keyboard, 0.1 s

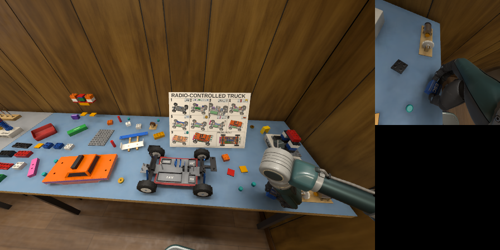R 331 518 180, -6 98 16, 89 13 -45, 25, tips 15 26 124, 23 67 125, 6 66 126, -10 41 57, -22 40 52. Base. Camera 1395, 0 67 74, 100 0 0

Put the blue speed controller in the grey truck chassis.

> a4 r2 w4 q3 x15
